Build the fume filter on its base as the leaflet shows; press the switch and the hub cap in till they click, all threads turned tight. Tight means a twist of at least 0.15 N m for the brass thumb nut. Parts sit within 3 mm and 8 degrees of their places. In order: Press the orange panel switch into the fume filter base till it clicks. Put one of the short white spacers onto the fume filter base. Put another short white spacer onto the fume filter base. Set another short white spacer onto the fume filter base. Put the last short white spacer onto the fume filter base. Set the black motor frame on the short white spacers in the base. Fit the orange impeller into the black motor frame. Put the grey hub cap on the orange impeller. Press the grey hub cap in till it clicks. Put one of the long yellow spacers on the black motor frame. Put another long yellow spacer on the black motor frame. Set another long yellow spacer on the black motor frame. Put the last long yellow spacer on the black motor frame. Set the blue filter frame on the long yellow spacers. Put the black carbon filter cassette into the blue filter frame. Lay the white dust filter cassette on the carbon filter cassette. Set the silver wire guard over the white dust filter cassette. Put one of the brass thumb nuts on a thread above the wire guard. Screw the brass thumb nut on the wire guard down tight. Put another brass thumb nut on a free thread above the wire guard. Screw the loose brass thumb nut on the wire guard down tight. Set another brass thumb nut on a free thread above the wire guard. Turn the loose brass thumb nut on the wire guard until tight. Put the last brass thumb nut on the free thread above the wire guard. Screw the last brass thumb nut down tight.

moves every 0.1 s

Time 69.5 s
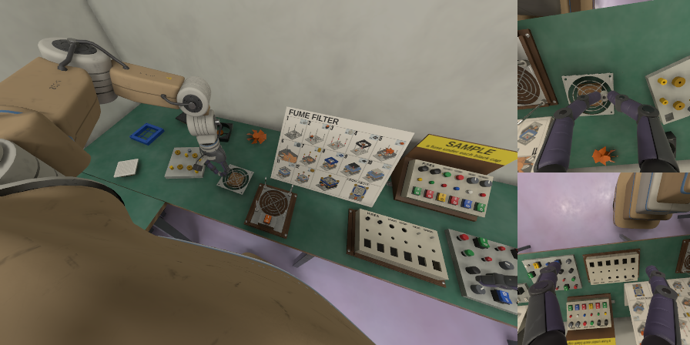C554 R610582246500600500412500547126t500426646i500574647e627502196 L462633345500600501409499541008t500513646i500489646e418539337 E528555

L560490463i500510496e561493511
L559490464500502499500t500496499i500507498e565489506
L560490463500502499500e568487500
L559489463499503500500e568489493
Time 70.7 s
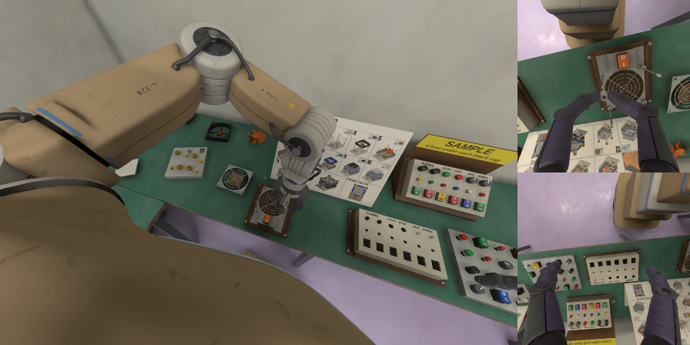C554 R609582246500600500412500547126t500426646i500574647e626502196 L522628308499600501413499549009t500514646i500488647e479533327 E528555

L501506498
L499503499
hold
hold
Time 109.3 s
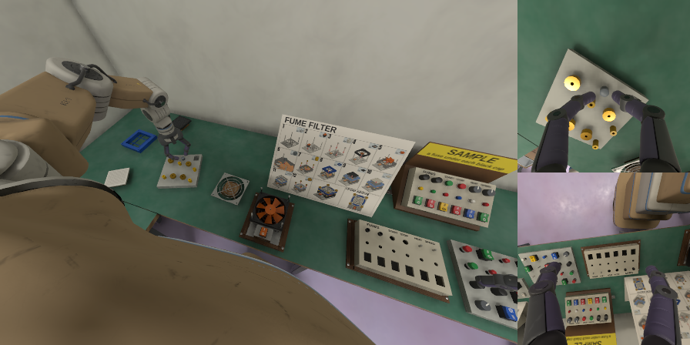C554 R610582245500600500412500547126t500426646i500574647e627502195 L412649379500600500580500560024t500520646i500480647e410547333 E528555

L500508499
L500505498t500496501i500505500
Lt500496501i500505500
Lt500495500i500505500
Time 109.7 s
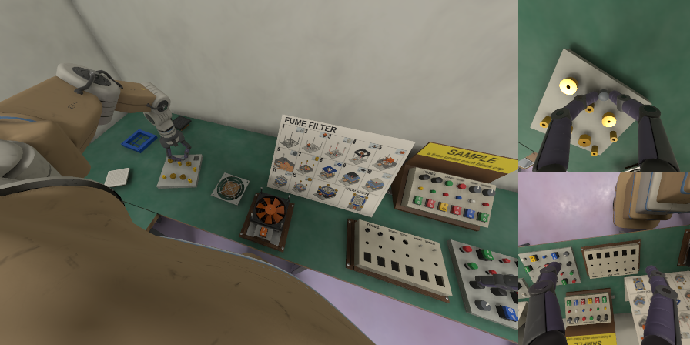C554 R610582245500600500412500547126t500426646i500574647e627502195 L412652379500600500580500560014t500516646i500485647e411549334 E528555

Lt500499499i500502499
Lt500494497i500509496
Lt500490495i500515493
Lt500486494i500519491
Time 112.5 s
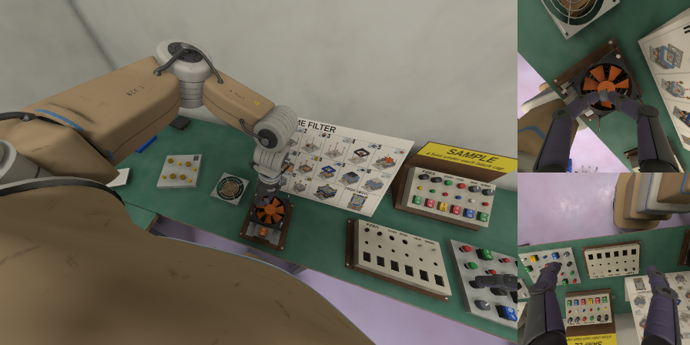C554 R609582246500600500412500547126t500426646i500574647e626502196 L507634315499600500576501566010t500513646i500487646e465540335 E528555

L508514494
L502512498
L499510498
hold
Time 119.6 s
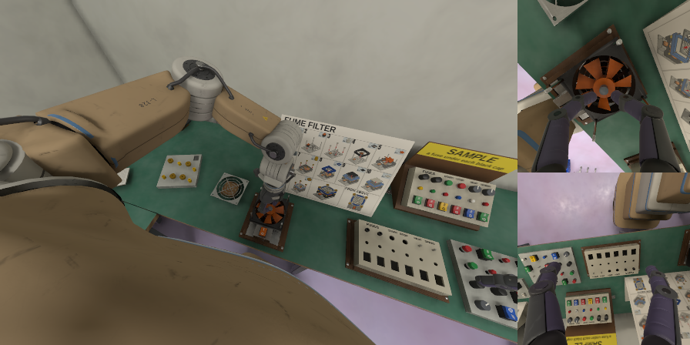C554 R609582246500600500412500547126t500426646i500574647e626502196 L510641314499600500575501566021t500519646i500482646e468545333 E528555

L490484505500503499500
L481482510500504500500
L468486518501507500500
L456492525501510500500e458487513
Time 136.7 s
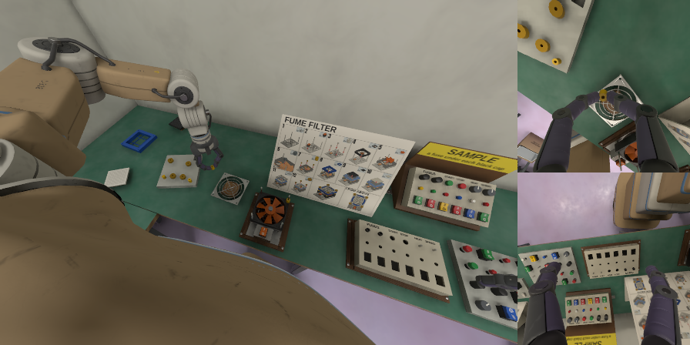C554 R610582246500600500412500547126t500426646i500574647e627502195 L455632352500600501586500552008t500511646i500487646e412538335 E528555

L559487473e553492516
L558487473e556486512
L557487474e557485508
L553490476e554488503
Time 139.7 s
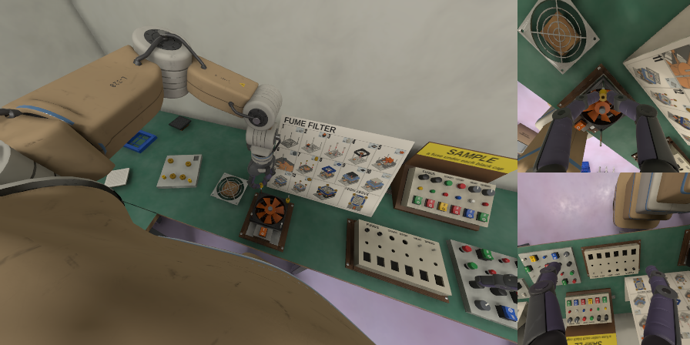C554 R609582245500600500412500547126t500426646i500574647e626502195 L502631330500600500586500552008t500511646i500487646e455536338 E528555

L499504500
L499504500
L499503500
L498504499
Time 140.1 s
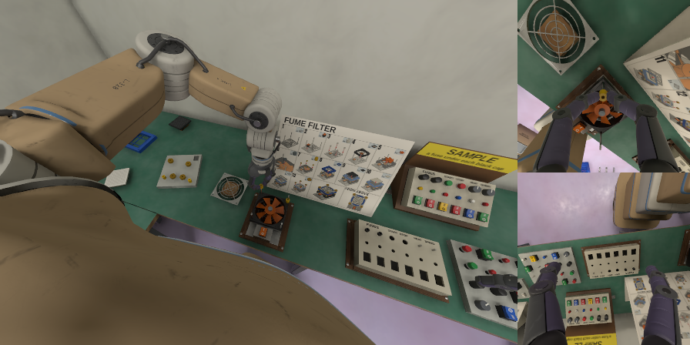C554 R609582245500600500412500547126t500426646i500574647e626502195 L502633331500600500586500552008t500511646i500487646e455537338 E528555

L498504499
L499503499
hold
hold
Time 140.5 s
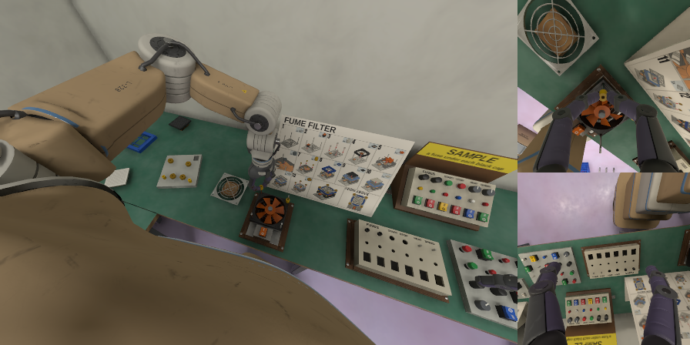C554 R609582245500600500412500547126t500426646i500574647e626502195 L502634330500600500586500552008t500511646i500487646e456538338 E528555

hold
L498510500
L498520500t500493497i500513495
L498524499t500498499i500504498
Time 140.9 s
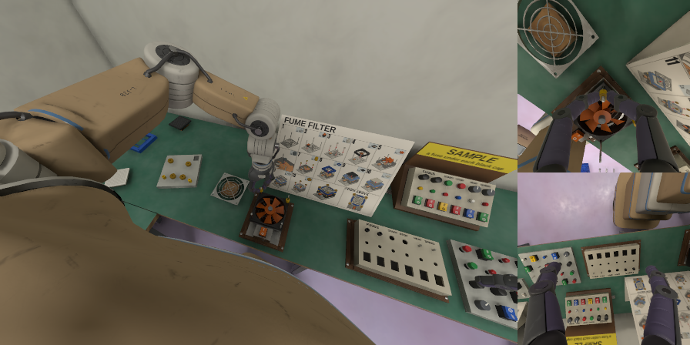C554 R609582245500600500412500547126t500426646i500574647e626502195 L502639331500600500586500552008t500511646i500487646e456541338 E528555

L499518499t500501500i500499500
L498511499t500503500i500497500
Lt500505500i500495500
Lt500506500i500495500
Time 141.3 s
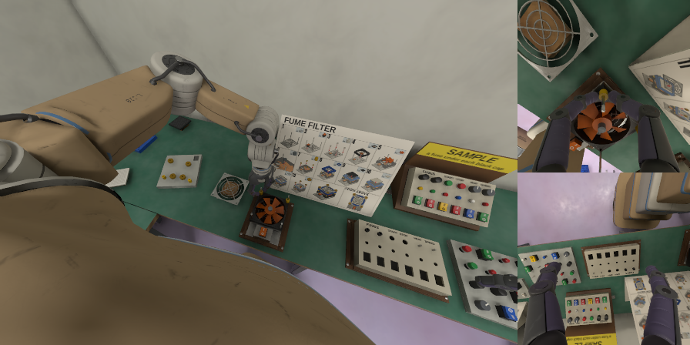C554 R609582245500600500412500547126t500426646i500574647e626502195 L502644330500600500586500552016t500516646i500483646e457545337 E528555

Li500497500
L499497500
L499493500
L499486499
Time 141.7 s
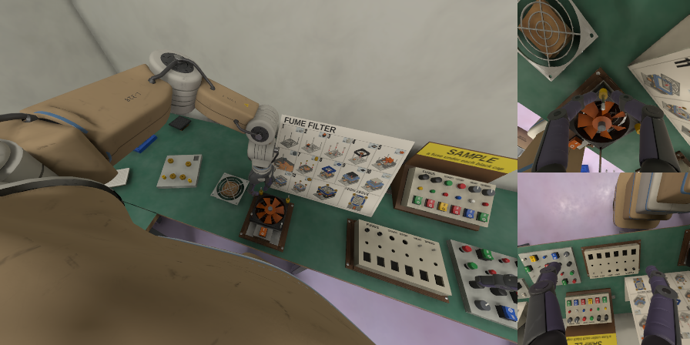C554 R609582245500600500412500547126t500426646i500574647e626502195 L502643331500600500586500552022t500519646i500481646e457544337 E528555

L497476500500499500500
L493467501500497500500
L484464503499494500500
L474468504499491501500
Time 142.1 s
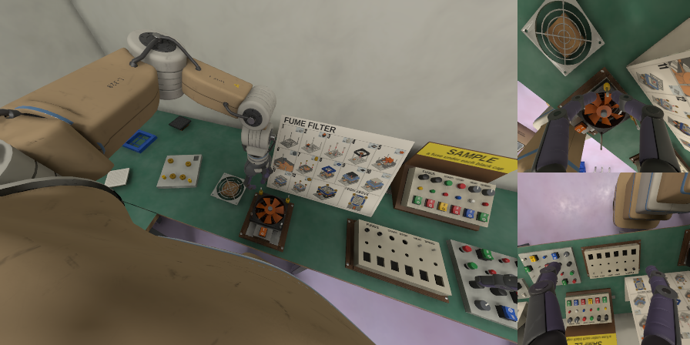C554 R609582245500600500412500547126t500426646i500574647e626502195 L498630332500600500582500557022t500519646i500481646e452537339 E528555

L461478507499486501500
L451489510500482501500e455491503
L442499512500478501500
L437505513499476502500
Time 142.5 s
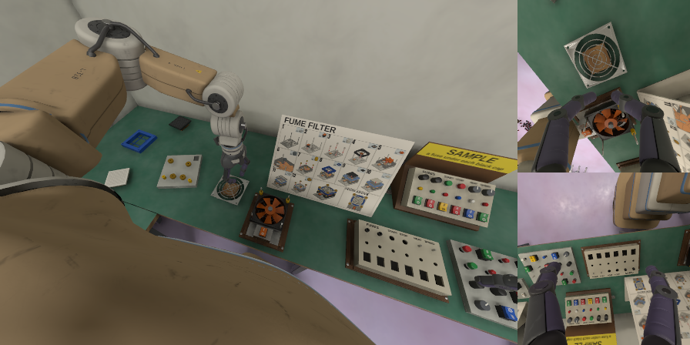C554 R609583245500600500412500547126t500426646i500574647e626502195 L477627336499600500564501577022t500520646i500481646e434533340 E528555

L434508513499475502500
L434509513500476502500
L434509513500475502500
L435509513501475502500
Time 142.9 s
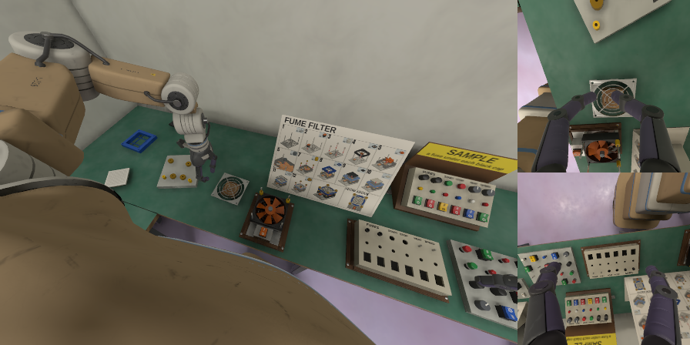C554 R609582245500600500412500547126t500426646i500574647e627502195 L454630341498600498537503593022t500520646i500481646e409536334 E528555

L436509513501476502500
L435509513501476502500
L436508513500476502500
L436508512501475502500
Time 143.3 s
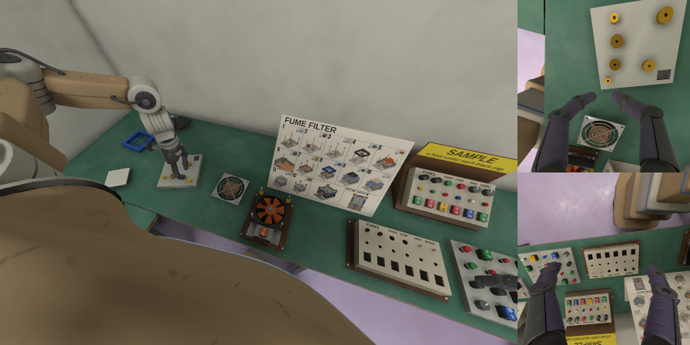C554 R610582246500600500412500547126t500426646i500574647e627502196 L424635348496600497499503600022t500520646i500481646e392538324 E528555

L440509512501477502500
L446509511501479503500
L454510509501482502500
L465511506501486502500
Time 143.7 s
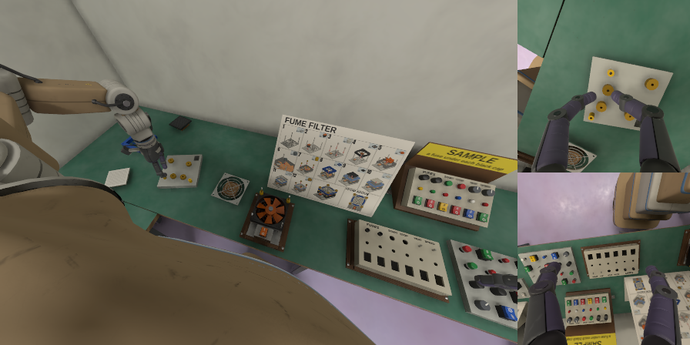C554 R610582246500600500412500547126t500426646i500574647e627502196 L403640352495600497471502596022t500520646i500481646e385539317 E528555

L475512504501491501500
L486511503501495501500
L493509501501497501500
L498506499
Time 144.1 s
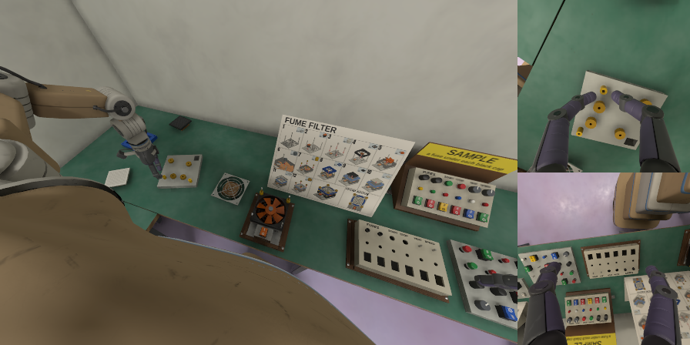C554 R610582246500600500412500547126t500426646i500574647e627502196 L398644354494600497464501593022t500520646i500481646e385541317 E528555

L501503499
hold
hold
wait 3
L502498498
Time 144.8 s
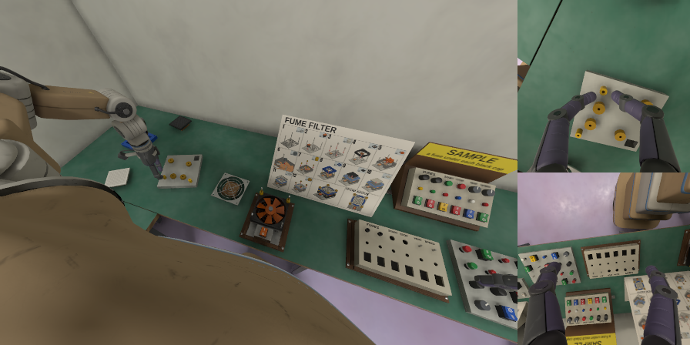C554 R610582246500600500412500547126t500426646i500574647e627502196 L398645354494600497464501593022t500520646i500481646e385541317 E528555

hold
hold
hold
L500503499e503498503
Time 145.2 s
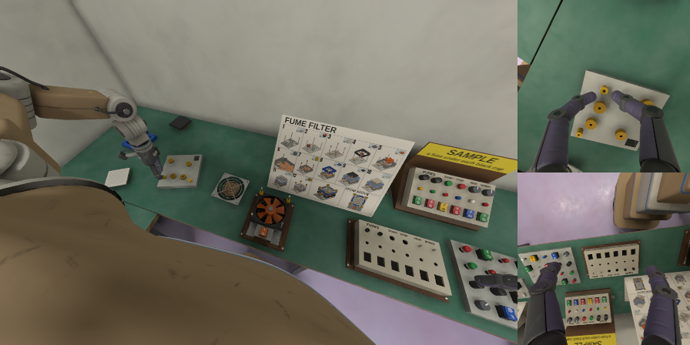C554 R610582246500600500412500547126t500426646i500574647e627502196 L398645353494600497464500593022t500520646i500481646e385541317 E528555

L500509499501500500500
L501510500
L500510498t500495500i500504500
L500507499
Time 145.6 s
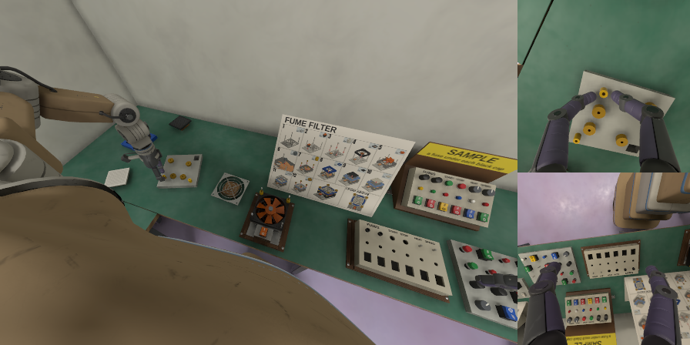C554 R610582246500600500412500547126t500426646i500574647e627502196 L398649354494600498464500593020t500518646i500482646e387542319 E528555

L500505499t500495500i500504500
Lt500495500i500504500
Lt500495500i500504500
Lt500499500i500501500
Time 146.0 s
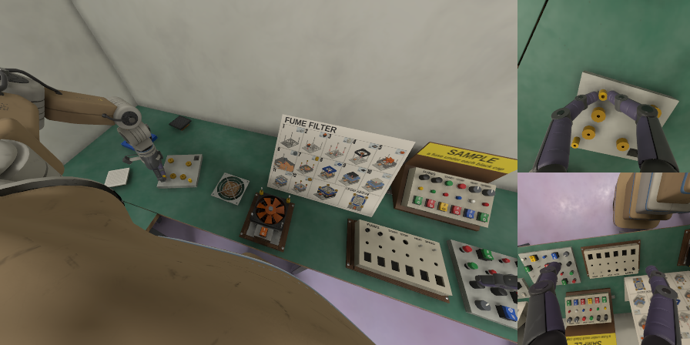C554 R610582246500600500412500547126t500426646i500574647e627502196 L398651354494600498464500593011t500513646i500485647e388542319 E528555

Lt500497498i500506497
Lt500493496i500513494
Lt500490495i500516493
hold
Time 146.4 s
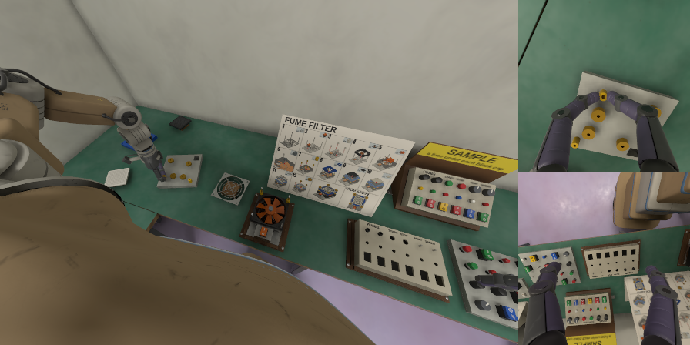C554 R610582246500600500412500547126t500426646i500574647e627502196 L398651354494600498464500593008t500512645i500487646e388542319 E528555

L501493498i500514494
L502487497
L509480494
L518475491
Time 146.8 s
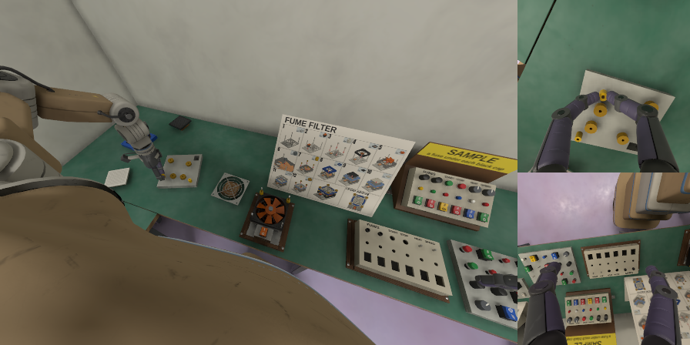C554 R610582246500600500412500547126t500426646i500574647e627502196 L399648353494600498464500593008t500512645i500487646e386541318 E528555

L532474484
L543477478
L553481473
L559484470
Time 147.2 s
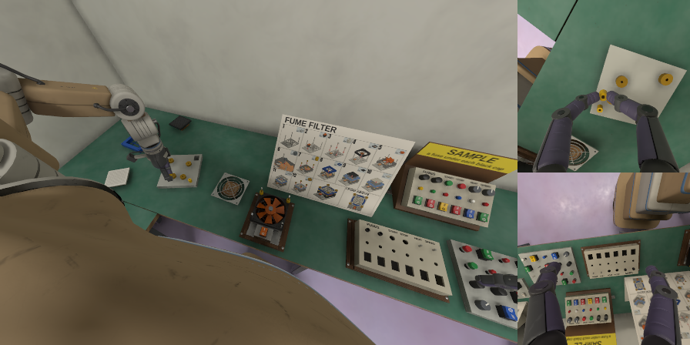C554 R610582246500600500412500547126t500426646i500574647e627502196 L416638345493600499464499593008t500512645i500487646e386539318 E528555

L562486468e529496527
L562488468
L561488469
L562488468e555496533
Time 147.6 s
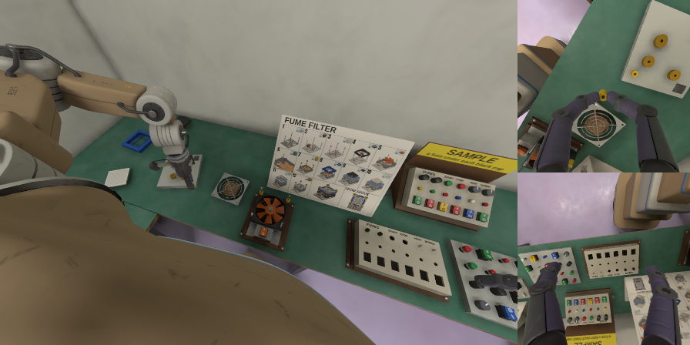C554 R610582246500600500412500547126t500426646i500574647e627502196 L438634334493600499464499593008t500512645i500487646e400538329 E528555

L562487468e565490531
Re500499502 L562487468e573487526
L561487469e576483517
L558488469e574486509
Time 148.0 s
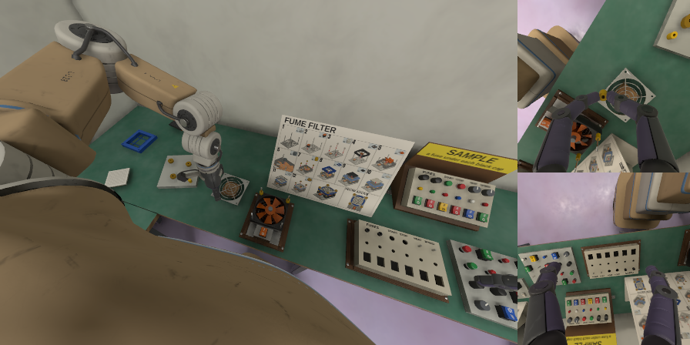C554 R610583246500600500412500547126t500426646i500574647e627502196 L463629321493600498464499593008t500512645i500487646e429533340 E528555

L554489471e567491501
L550492473e560498495
L541495479e546500493
L532500483e537497492
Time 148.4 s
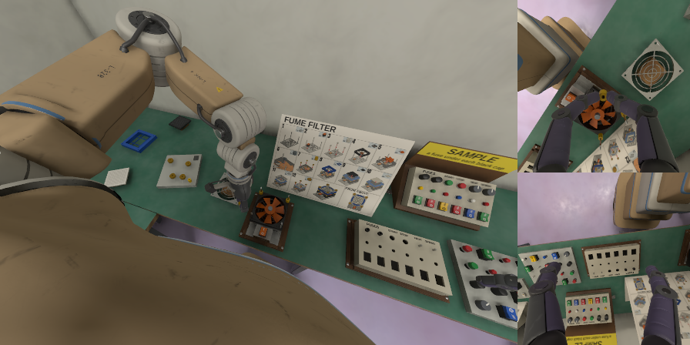C554 R609582246500600500412500547126t500426646i500574647e626502196 L486624309493600498464499593008t500512645i500487646e454530338 E528555

L522504488e528496492
L513507493e519498494
L505509497
L501507499
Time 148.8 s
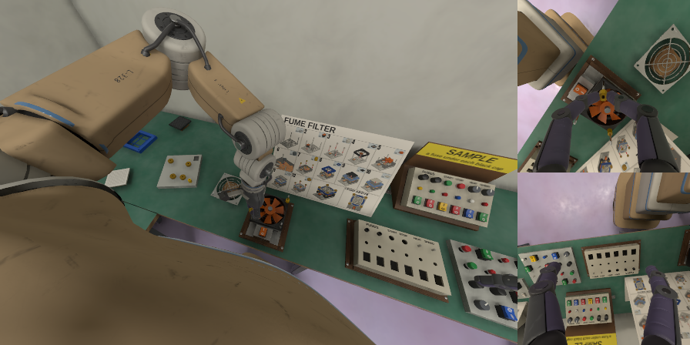C554 R609583246500600500412500547126t500426646i500574647e626502196 L493628306493600498464499593008t500512645i500487646e463530336 E528555

hold
hold
hold
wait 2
L497500500
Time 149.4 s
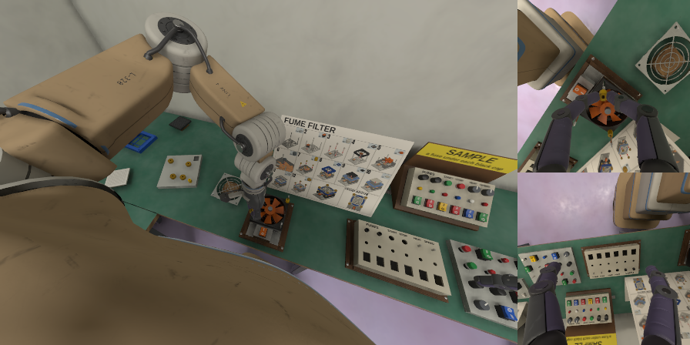C554 R609583246500600500412500547126t500426646i500574647e626502196 L494629306493600498464500593008t500512645i500487646e463531336 E528555

hold
hold
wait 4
L498500500
L498502500499500500500
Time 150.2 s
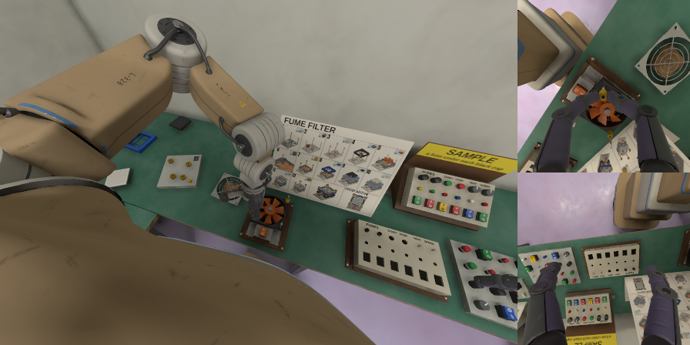C554 R609583246500600500412500547126t500426646i500574647e626502196 L493630306493600498464500593008t500512645i500487646e463532336 E528555

L498504499
L499505499
L499505500
L499505500
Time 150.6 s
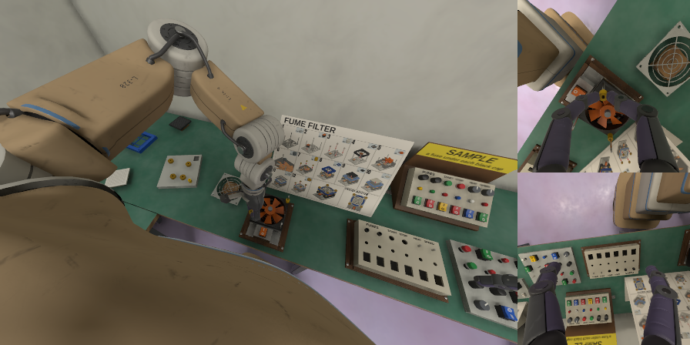C554 R609583246500600500412500547126t500426646i500574647e626502196 L493632306493600497464500593008t500512645i500487646e463534336 E528555

L499505499
L499505499
L499504499
hold
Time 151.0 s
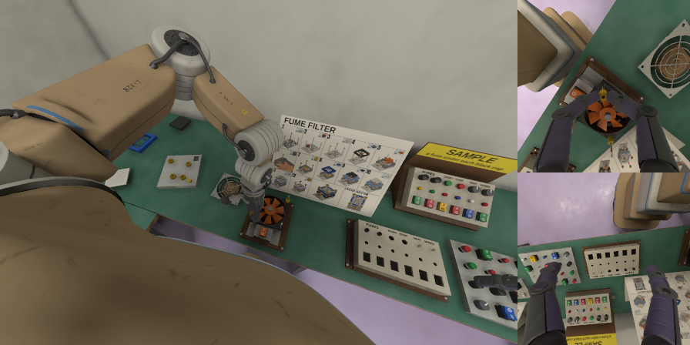C554 R609583246500600500412500547126t500426646i500574647e626502196 L493634306493600497464501593008t500512645i500487646e463536336 E528555

hold
hold
L498510500
L498521500t500493497i500511496
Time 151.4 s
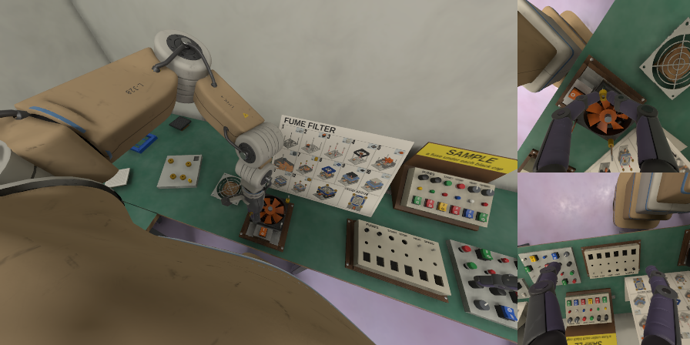C554 R609583246500600500412500547126t500426646i500574647e626502196 L493638306493600497464501593008t500512645i500487646e463537336 E528555

L498523500t500498499i500504499
L499518499t500501500i500499500
L499510499t500503500i500497500
Lt500504500i500496500
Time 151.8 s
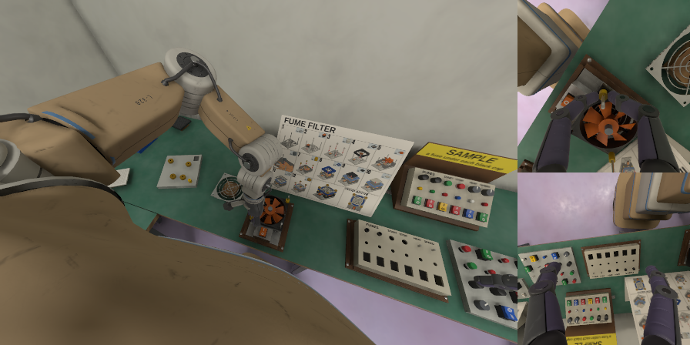C554 R609583246500600500412500547126t500426646i500574647e626502196 L493644306493600497464501593013t500514645i500485646e464543335 E528555

hold
Lt500503500
L499498500t500503500
L499493500i500499500
L498486499
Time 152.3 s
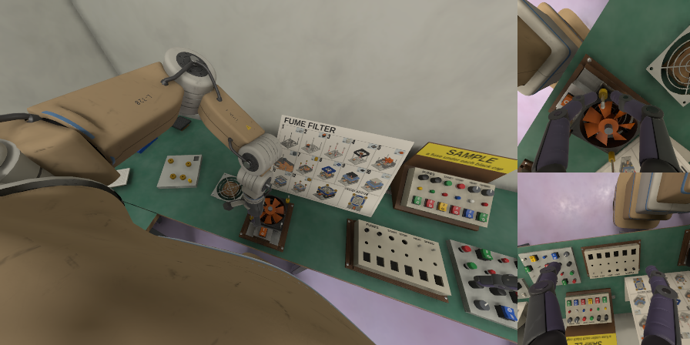C554 R609583246500600500412500547126t500426646i500574647e626502196 L493643306493600497464501593020t500519645i500482646e464543335 E528555

L496476500t500501501
L493468503
L487465508i500499500
L478469513500500499500e472471507
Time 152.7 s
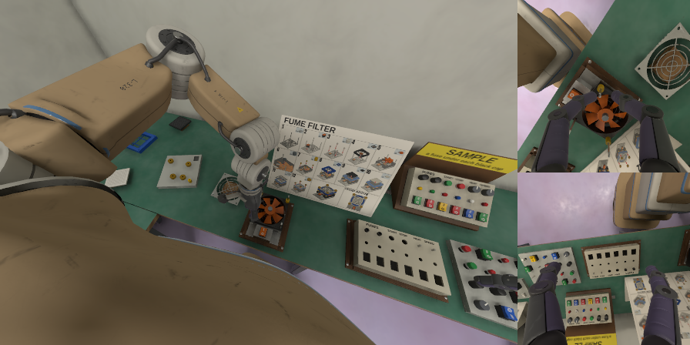C554 R609583246500600500412500547126t500426646i500574647e626502196 L491632307494600497464500593022t500520646i500482646e459534337 E528555

L467480520e461480507
L457491525501500499500
L450502530
L445508534501500499500
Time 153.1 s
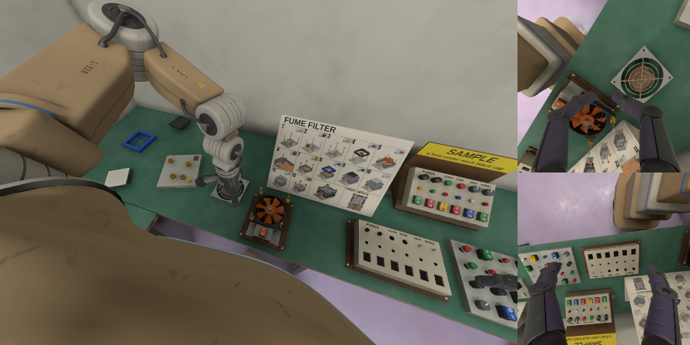C554 R609582246500600500412500547126t500426646i500574647e626502196 L475627318496600498464500593022t500520646i500481646e438529340 E528555

L444511534501500499500
Re500500502 L444512534501500499500e430513485
L443513535501500499500
Re500500502 L444512534501500499500e442514475
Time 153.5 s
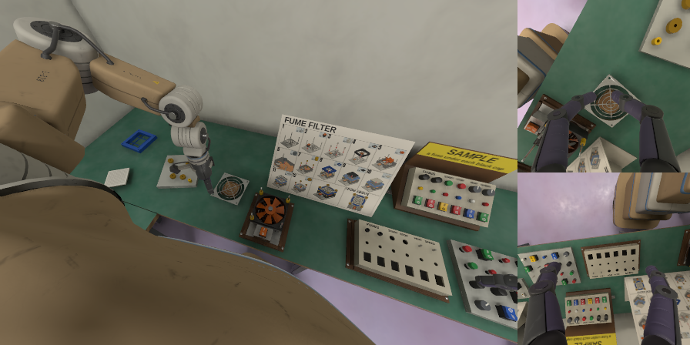C554 R610582245500600500412500547126t500426646i500574647e627502195 L453632332498600498463501593022t500520646i500481646e410533335 E528555

L446512532502500499500
L451512529502501499500
L460513525
L468513520501500499500
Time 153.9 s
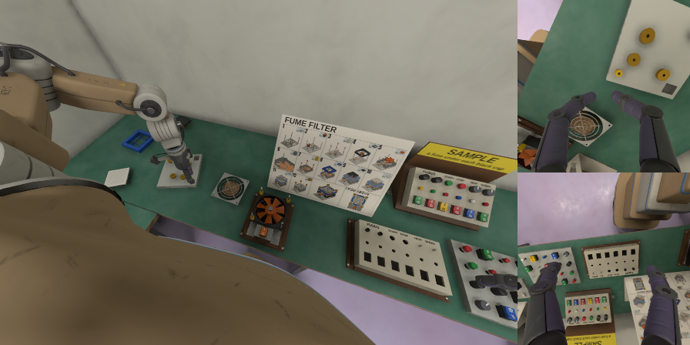C554 R610582246500600500412500547126t500426646i500574647e627502196 L435637343499600499464500593022t500520646i500481646e394537325 E528555

L479513514
L487513508
L494510503
L498507500
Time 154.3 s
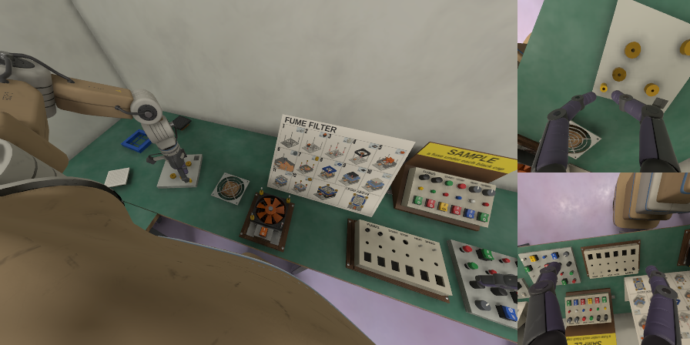C554 R610582246500600500412500547126t500426646i500574647e627502196 L427643349500600500464501593022t500520646i500481646e393539324 E528555

hold
hold
hold
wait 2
L501499499
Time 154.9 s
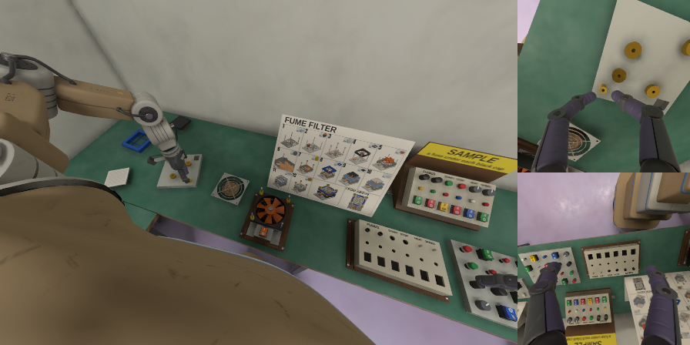C554 R610582246500600500412500547126t500426646i500574647e627502196 L426644349500600500464500593022t500520646i500481646e393539324 E528555

hold
L501498498
hold
hold
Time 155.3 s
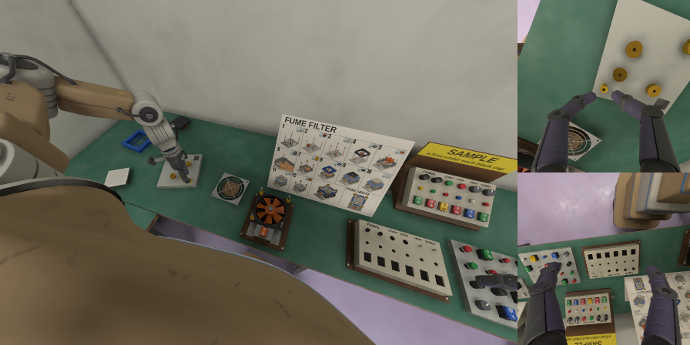C554 R610582246500600500412500547126t500426646i500574647e627502196 L427644349500600500464500593022t500520646i500481646e393539324 E528555

L500505500
L500510500
L500512499
L500511499t500494500i500504501
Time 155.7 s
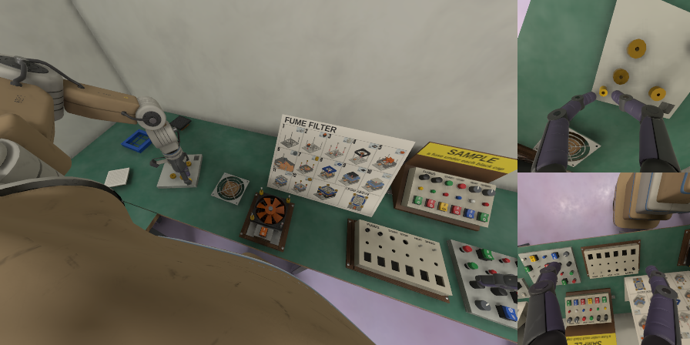C554 R610582246500600500412500547126t500426646i500574647e627502196 L427649349500600500464500593022t500520646i500481646e394541325 E528555

L500508498
L500505499t500494500i500505500
L499502499t500494500i500506500
Lt500494500i500506500
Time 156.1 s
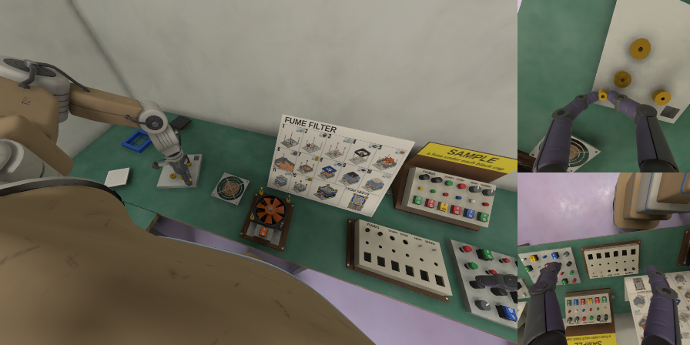C554 R610582246500600500412500547126t500426646i500574647e627502196 L427651349500600500464500593010t500512647i500485647e395542326 E528555

Lt500498499i500504499
Lt500494497i500510495
Lt500490495i500516492
Lt500489494i500516492
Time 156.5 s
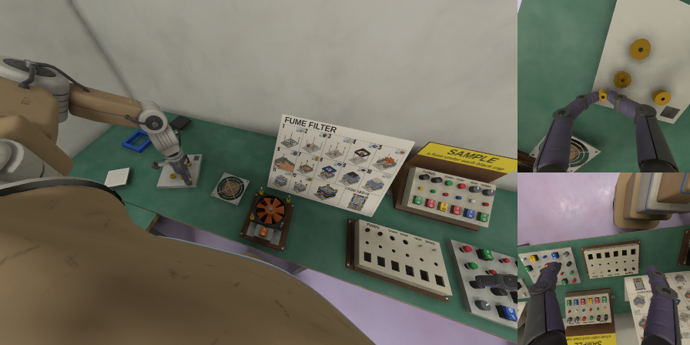C554 R610582246500600500412500547126t500426646i500574647e627502196 L427651349500600500464500593008t500512646i500487646e395542326 E528555

L501498499t500488495i500517493
L501493499
L502487498
L508480494
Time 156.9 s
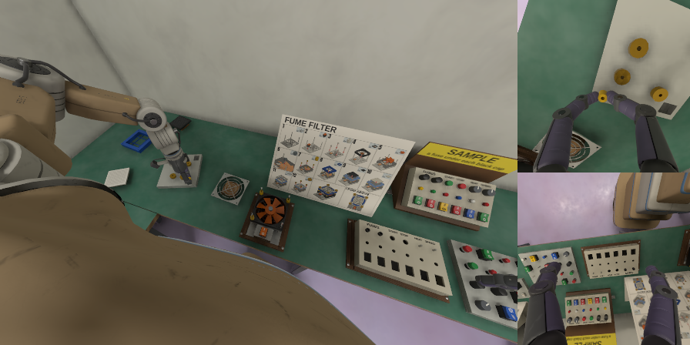C554 R610582246500600500412500547126t500426646i500574647e627502195 L427648349500600500464500593007t500511646i500487647e395541325 E528555

L517476489
L530475482
L541478476
L550481472
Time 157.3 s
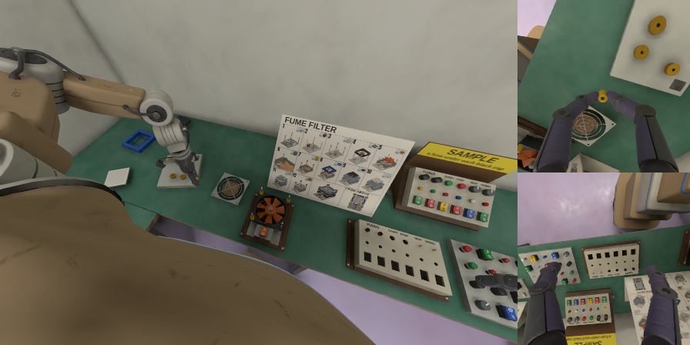C554 R610582246500600500412500547126t500426646i500574647e627502196 L441639341500600501464500593007t500511646i500487647e397539327 E528555

L556484468
L558487466
L560487465
L558487466
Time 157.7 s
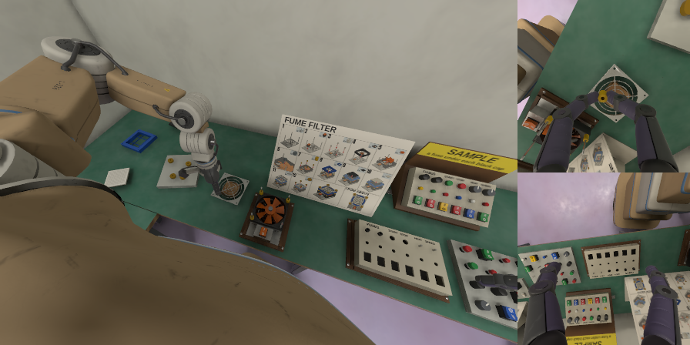C554 R610582246500600500412500547126t500426646i500574647e627502196 L465633327500600501464499593007t500511646i500487647e416539337 E528555

L558487466e570493514
L558488466e575486507
L558488467500500500500e575486499
L559487466e573492491
